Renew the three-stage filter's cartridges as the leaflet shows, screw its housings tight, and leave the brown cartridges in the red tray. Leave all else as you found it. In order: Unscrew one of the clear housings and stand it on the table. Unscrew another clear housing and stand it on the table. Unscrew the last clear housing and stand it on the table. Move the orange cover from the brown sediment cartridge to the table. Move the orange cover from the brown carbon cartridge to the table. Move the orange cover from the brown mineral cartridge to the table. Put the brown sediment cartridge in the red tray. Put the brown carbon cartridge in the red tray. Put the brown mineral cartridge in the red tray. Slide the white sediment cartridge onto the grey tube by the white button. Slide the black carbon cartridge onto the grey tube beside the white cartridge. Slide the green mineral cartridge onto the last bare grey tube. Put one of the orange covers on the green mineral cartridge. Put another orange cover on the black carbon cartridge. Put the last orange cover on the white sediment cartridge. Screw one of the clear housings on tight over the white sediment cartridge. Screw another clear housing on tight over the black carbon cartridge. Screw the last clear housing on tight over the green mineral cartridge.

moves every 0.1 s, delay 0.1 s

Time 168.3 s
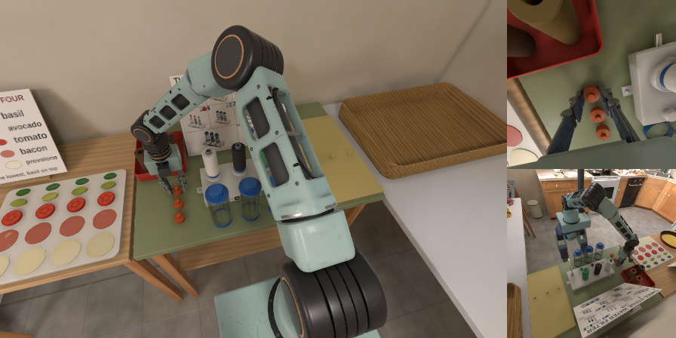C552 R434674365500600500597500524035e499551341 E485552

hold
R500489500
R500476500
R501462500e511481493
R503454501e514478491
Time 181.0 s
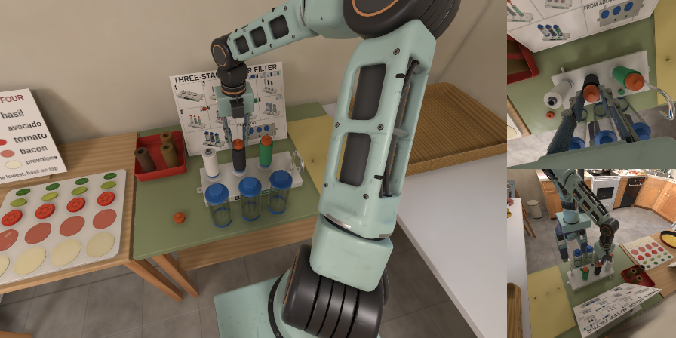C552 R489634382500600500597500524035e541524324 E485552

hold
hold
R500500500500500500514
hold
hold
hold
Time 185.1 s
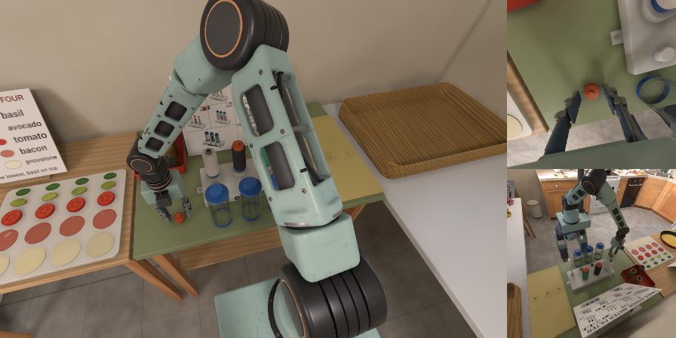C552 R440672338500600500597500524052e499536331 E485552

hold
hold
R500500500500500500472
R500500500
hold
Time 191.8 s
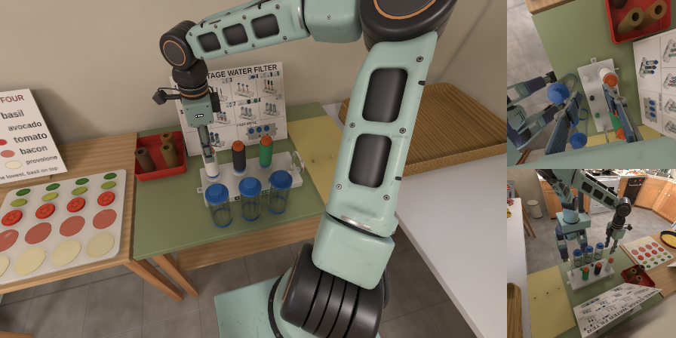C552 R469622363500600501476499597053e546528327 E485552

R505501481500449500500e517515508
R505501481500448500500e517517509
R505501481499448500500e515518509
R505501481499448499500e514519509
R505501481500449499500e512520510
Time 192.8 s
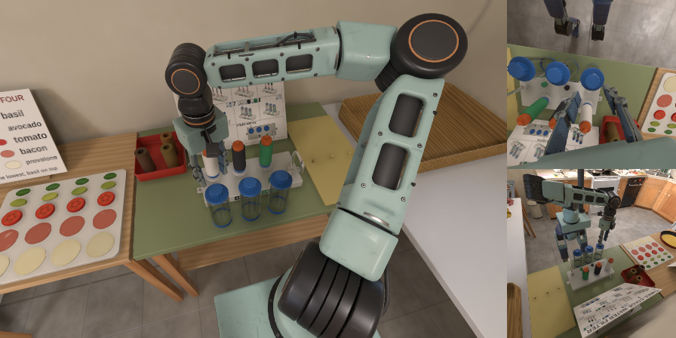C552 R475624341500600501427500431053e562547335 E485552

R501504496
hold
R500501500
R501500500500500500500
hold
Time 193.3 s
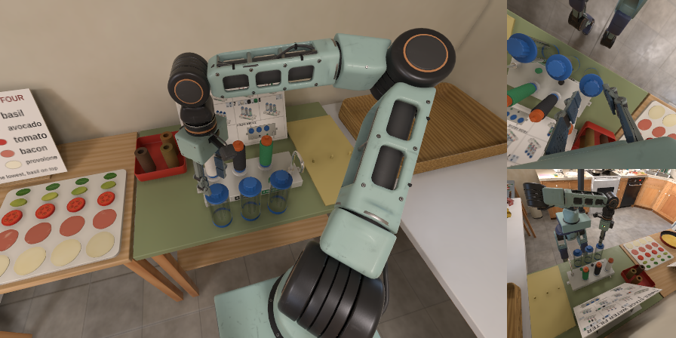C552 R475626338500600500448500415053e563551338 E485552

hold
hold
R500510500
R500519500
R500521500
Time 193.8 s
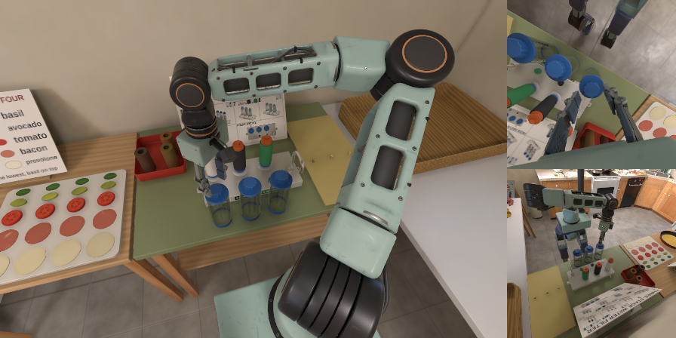C552 R476629338500600500448500415053e563552338 E485552

R500518499
R500511500
hold
R500500500
R500499500500500500473
hold
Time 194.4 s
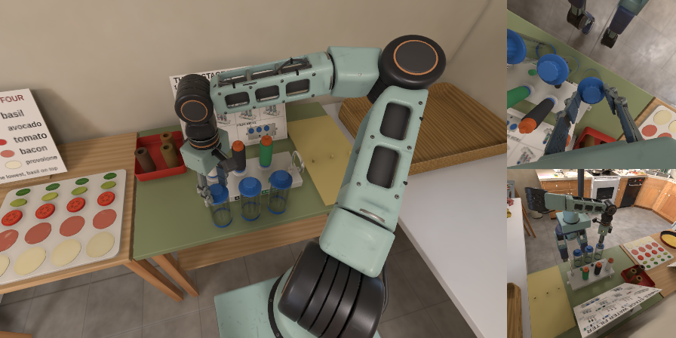C552 R475635338500600500448500415053e563554339 E485552

R500500500
hold
hold
hold
hold
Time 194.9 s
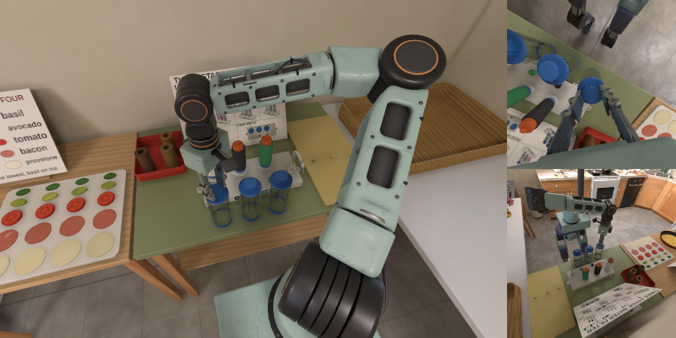C552 R475635338500600500448500415037e563554339 E485552

hold
R500489500
R500477501e502494496
R499464504e501490494
R497455510e498485493
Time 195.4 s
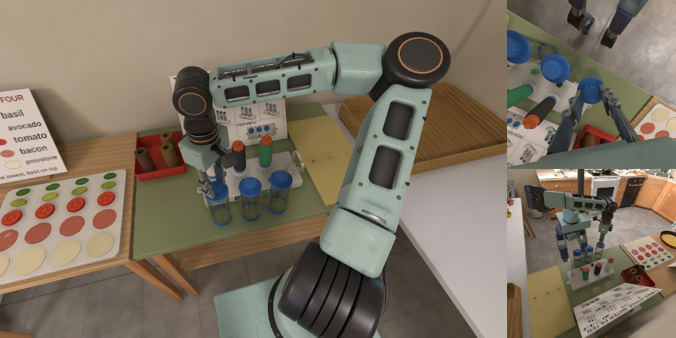C552 R475630338500600500448500415037e563553338 E485552

R495452518e494485495
R494454524e490487497
R493456527e487487498
R492455528e484486499
R492455528e482486499
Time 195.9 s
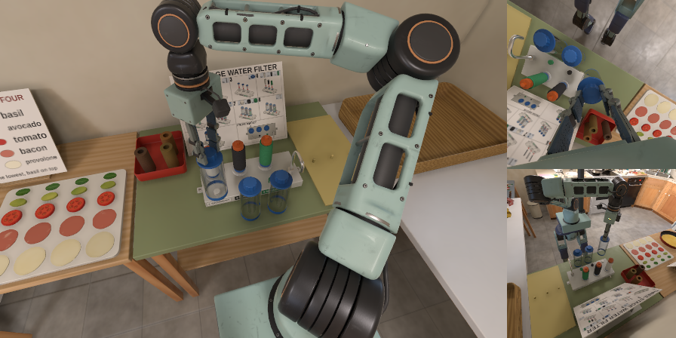C552 R473605348500600499448499415037e559546336 E485552

R492457529e480488500
R491465534e476492503
R489476540501501500500e473496506
R489492540e475503508
R491504535e481507508
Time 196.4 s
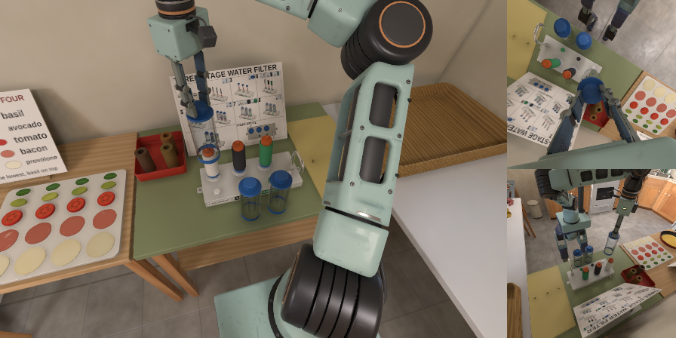C552 R468584367500600499448499415037e546541338 E485552

R495507521
R499505507
R500503501
R500501500
hold
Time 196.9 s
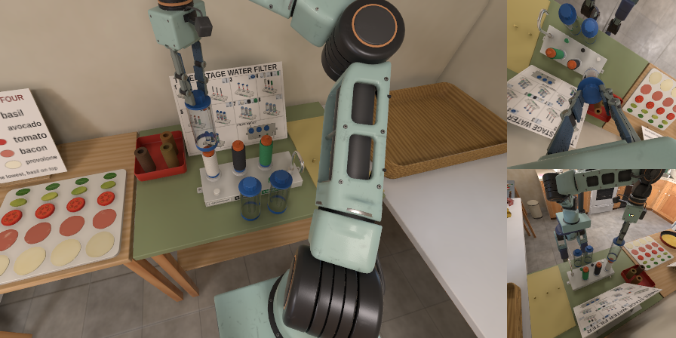C552 R466586376500600500447500415037e541543340 E485552

hold
R500500500
hold
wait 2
R500511500
R500524500
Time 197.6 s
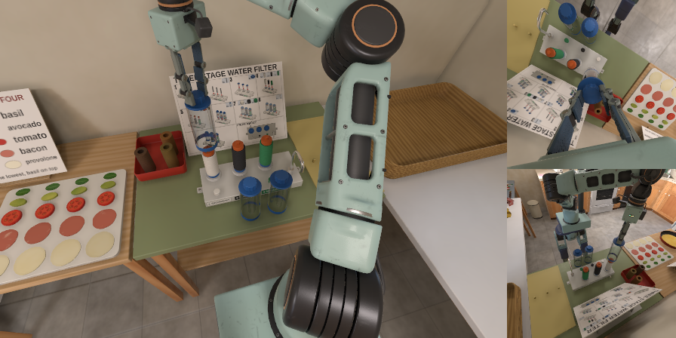C552 R466586376500600500447500415037e541543340 E485552

R500533500
R500537500e510517508
R500539500e509518508
R500538500e508517507
R501539499e507518507
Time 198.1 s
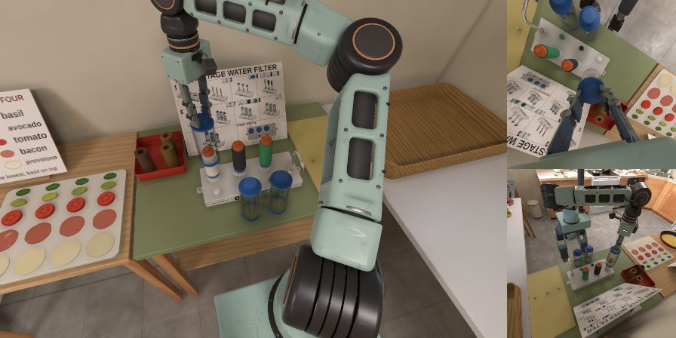C552 R466606376500600500447500415037e546550343 E485552

R501536500
R501529500
R500521500
R500513500
R500509500
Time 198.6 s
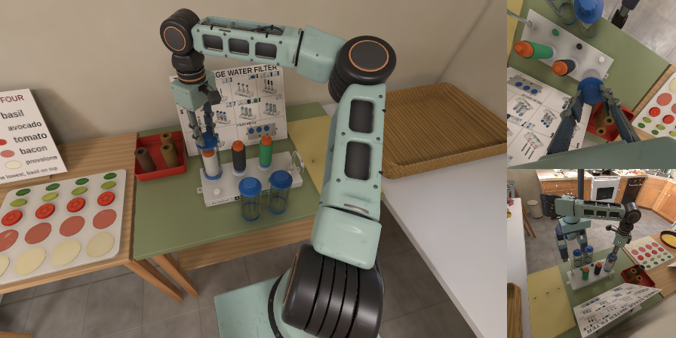C552 R466623376500600500447500415037e548558346 E485552

R500505500
hold
hold
R500502500500507500500
R500502500500516500500e500498499
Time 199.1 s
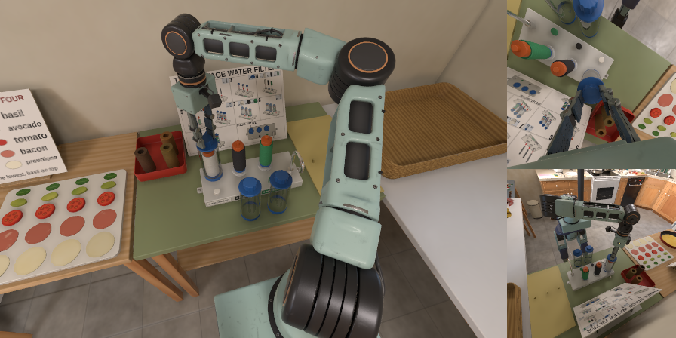C552 R466624376500600500446500416037e548558347 E485552

R500502500500532500500
R500502500500547500500e499490496
R500502500500553500500
R500502500500555500500e497486494
R500502500500556500500
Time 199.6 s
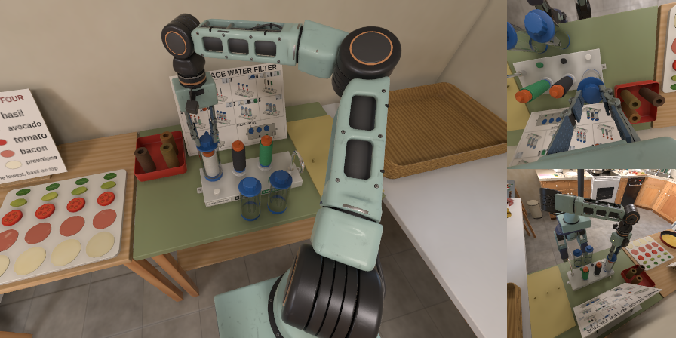C552 R466624376500600500403500476037e548553345 E485552

R500502500500555500500e495484493
R500502500500555499500
R500503500500556499500e494484493
R500503500500555499500
R500503500500555499500
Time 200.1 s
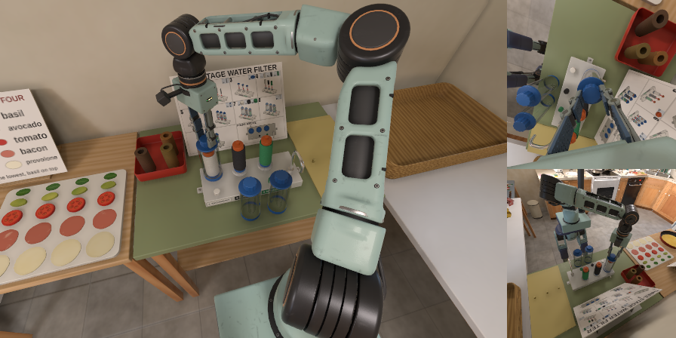C552 R466624377500600500430500572037e546545340 E485552

R499503500500555499500e491484491
R499503500500554499500
R500503500500555500500
R500503500499554500500e490486490
R500503500499554499500
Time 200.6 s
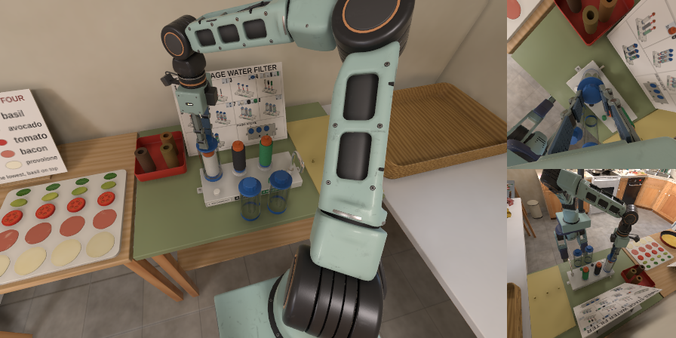C552 R466624377500600501527500596037e541535335 E485552

R499503500499555499500e488487491
R499503500500555500500
R500503500500555500500
R500503500500555500500e487489489
R500503500500555500500
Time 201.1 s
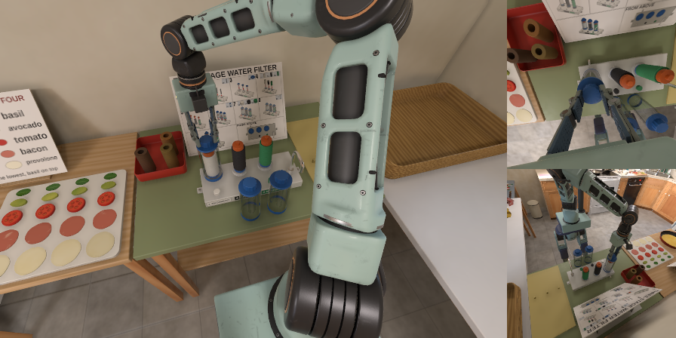C552 R466624377500600500594500535037e534527329 E485552

R500503500500555500500e486490490
R500503500500555499500
R500503500500555499500e486491491
R500503499500555499500
R500503500500555499500
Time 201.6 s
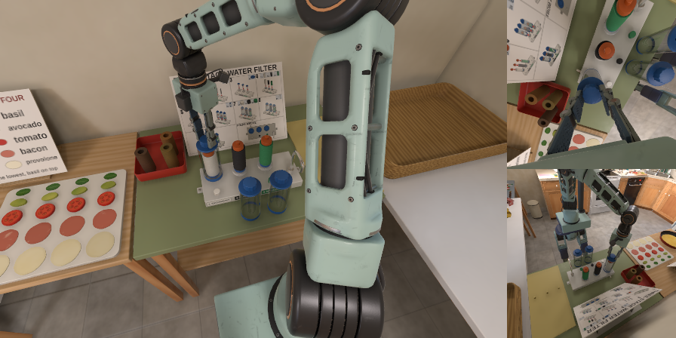C552 R466624377499600500571500429037e527521323 E485552

R500503500500555499500e486495492
R500503499500554499500
R500503499499555499500
R500503499499554499500e487497494
R500503499499550499500
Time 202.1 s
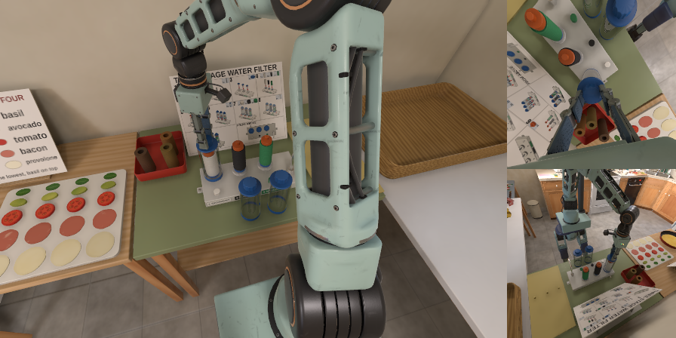C552 R466624377499600501474501403037e520517317 E485552

R500503499499532499500
hold
hold
hold
R500503499499500500513
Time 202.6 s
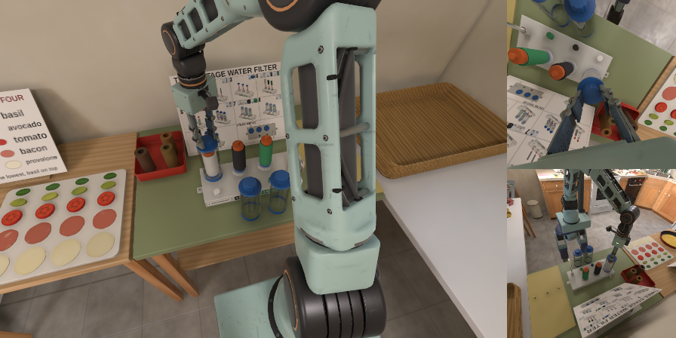C552 R466624377500600501439500420037e516516315 E485552

hold
hold
hold
R499500500500496500500
R499500500500489500500
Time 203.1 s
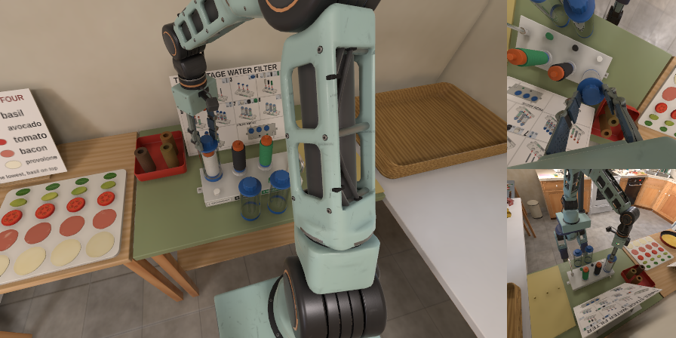C552 R466625376500600500440500420050e516516316 E485552

R500500500500476500500
R501500500500460500500
R500500500500449500500
R500500500500446500500
R500500500500446500500e514505509
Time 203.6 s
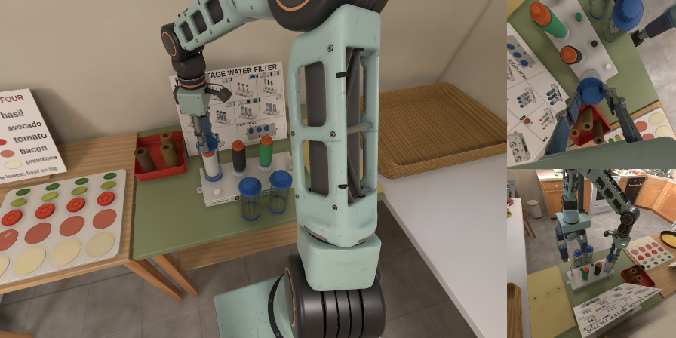C552 R466625376500600500503500400050e519517317 E485552

R500500500500446501500
R500500501499446501500
R500500500499445500500
R500500500500445500500e514509510
R500500500500445500500
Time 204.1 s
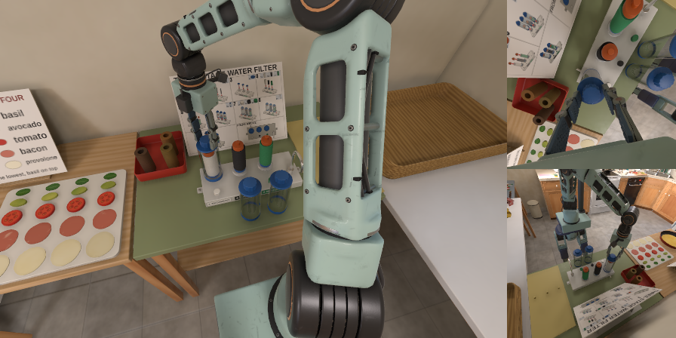C552 R466625376500600500588500452050e526521322 E485552

R500500500500446500500
R499500500500445501500e515511512
R500500500499446500500
R501500501500446500500e514514513
R500500500500446500500
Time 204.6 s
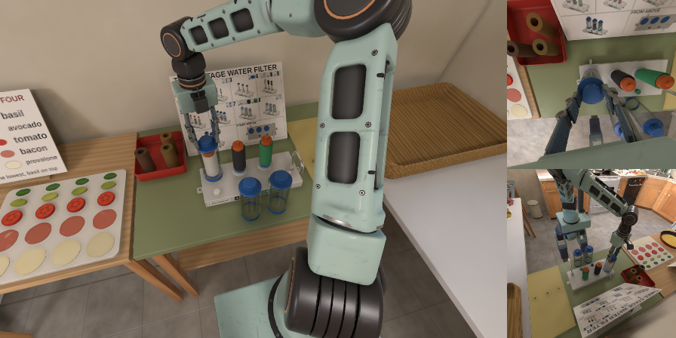C552 R466625376500600500586500551050e533527328 E485552

R500500499500445500500
R500500500500444500500e512517512
R500500500499445500500
R500500501499446500500
R499500500500445500500e510517512
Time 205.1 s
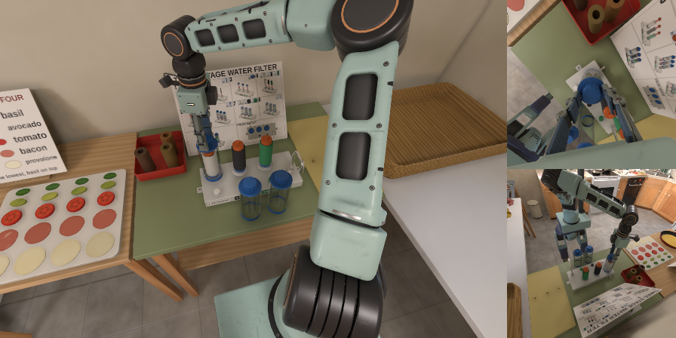C552 R466624376500600500499500600050e540535334 E485552

R500500500500445500500
R501500500500446500500
R500500500500445500500e508518509
R499500500500446500500
R500501500500446500500e506518509
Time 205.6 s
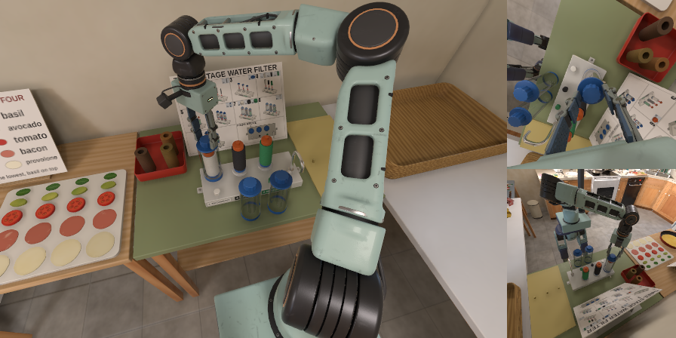C552 R466625376500600500413500549050e545544340 E485552

R500500500500446500500
R500500500500446500500e504517508
R500500500500446500500
R500500500500446500500e504516506
R500500500500445500500
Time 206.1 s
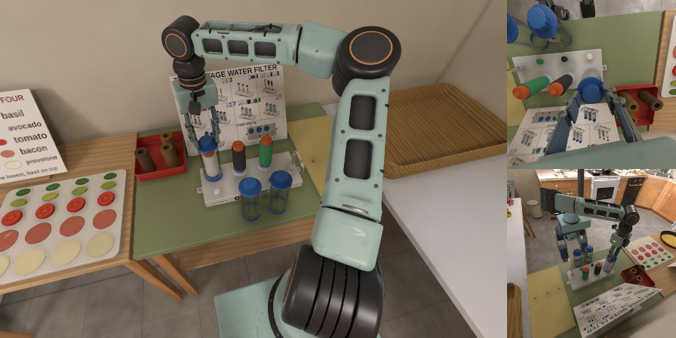C552 R466625376500600500413500450050e548553344 E485552

R500501500500458500500
R499500500500480500500
hold
R500500500
R500500500500500500476
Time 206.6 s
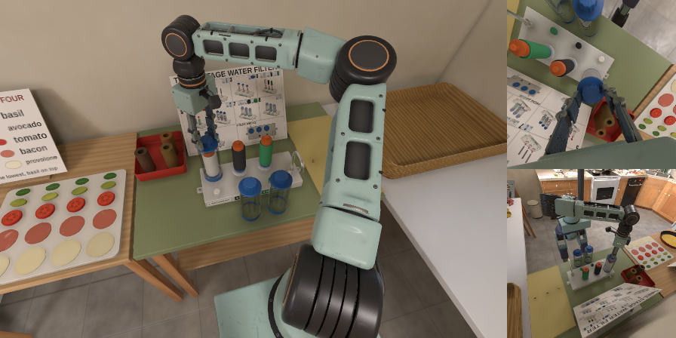C552 R466625376500600500447500415050e548557346 E485552

hold
hold
hold
hold
hold
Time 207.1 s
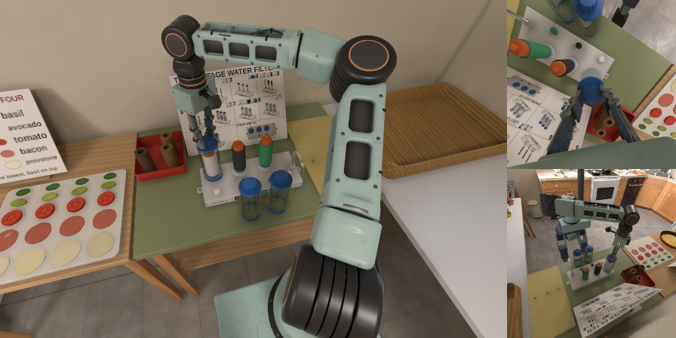C552 R466625376500600500447500415037e548557346 E485552

R500500500500504500500
R500500500500510500500e500500500
R500500500500523500500
R500500500500540500500e499490496
R500501499500551500500
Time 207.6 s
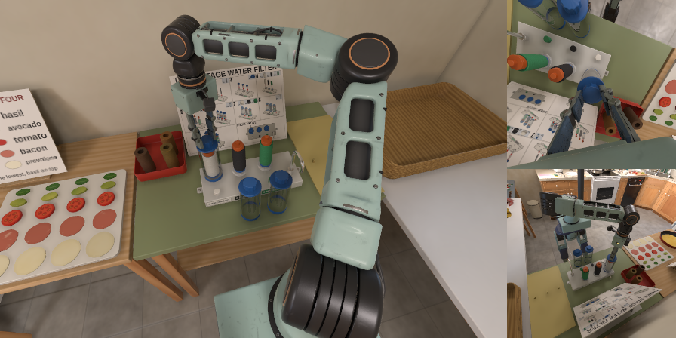C552 R466625376500600500427500432037e548556346 E485552

R500501499500554500500e497486494
R500501499500554500500
R500501499500555500500e496485493
R500501499500555500500
R499501499500555500500
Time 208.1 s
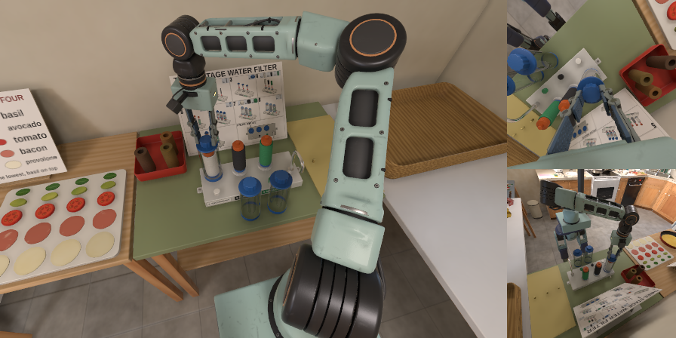C552 R466625377500600500404500528037e547548342 E485552

R499501499500555500500e494484492
R499501499500555500500
R499501499500554500500
R499501499500555500500e491484491
R499501499500555500500
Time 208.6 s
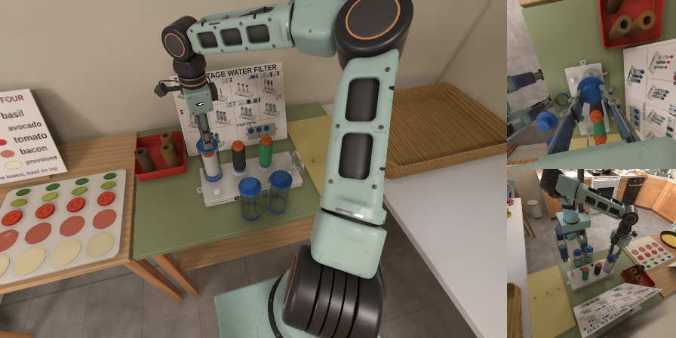C552 R466625377500600500476500597037e543538337 E485552

R499501499500554500500
R499501500500554499500e488486490
R499501500500554499500
R499501500500554500500
R499501500500555500500e488488490
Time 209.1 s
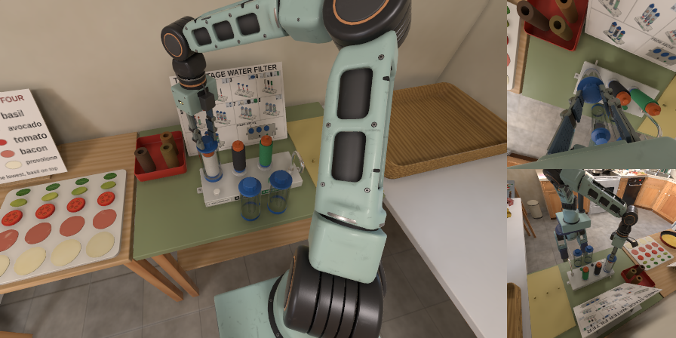C552 R466625376500600500572500570037e537530331 E485552

R499501500500554500500
R499501500500554500500
R499502500500554499500e487490490
R500502500500554499500
R500502500500555499500
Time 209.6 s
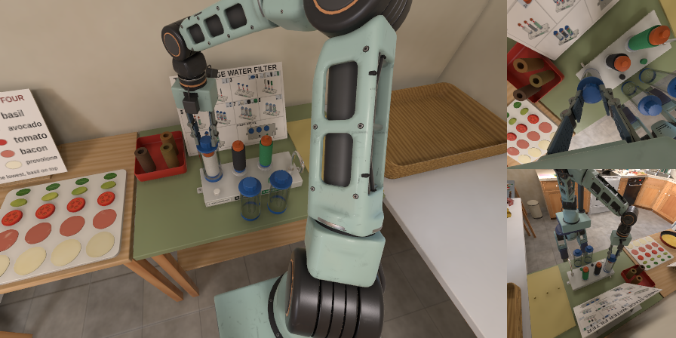C552 R466625376500600500596500473037e530523325 E485552

R500502500500555499500e486493491
R500502500500555499500
R500502500500553499500
R500502500500554499500e487495493
R500502500499554499500
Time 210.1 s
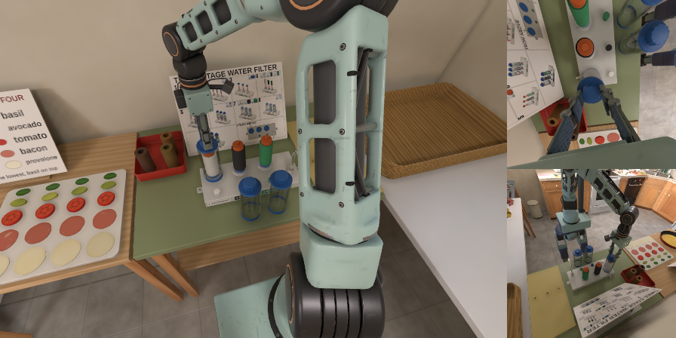C552 R466625377499600501526501403037e522518319 E485552

R501502500499555499500
R501502499499555499500
R501502499499541499500
R500502499499519499500
hold
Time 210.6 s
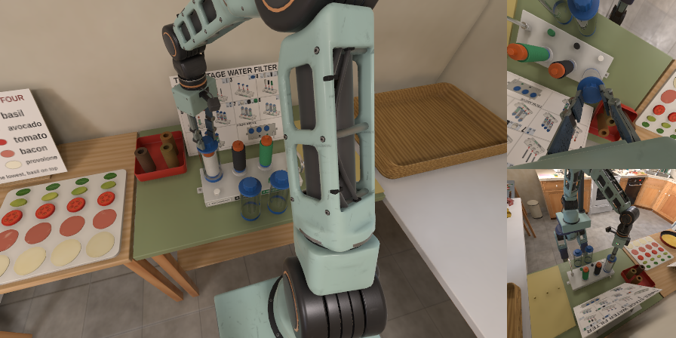C552 R466625377500600501441501420037e516516315 E485552

hold
R501502499499499500512
hold
hold
hold
